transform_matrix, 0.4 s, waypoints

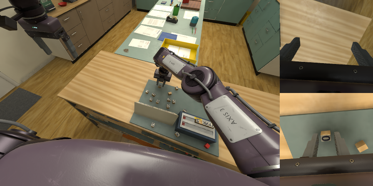R 635 -44 46, 0 0 -100, -17 -99 0, 33. L 433 399 397, 0 0 -100, 0 100 0, 110. Base. Camera 126 16 661, 54 10 -83, 19 -98 0
right matrix: 0.985 -0.172 0.002 0.635 -0.172 -0.985 -0.003 -0.044 0.002 0.003 -1.000 0.046; gripper: 0.033
left matrix: -1.000 0.001 -0.002 0.433 0.001 1.000 -0.002 0.399 0.002 -0.002 -1.000 0.397; gripper: 0.110
base: 0.000 0.000 0.000

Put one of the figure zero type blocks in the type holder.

right matrix: 0.985 -0.171 0.000 0.635 -0.171 -0.985 -0.005 -0.043 0.001 0.004 -1.000 0.039; gripper: 0.012
left matrix: -1.000 0.001 -0.001 0.433 0.001 1.000 -0.001 0.399 0.001 -0.001 -1.000 0.397
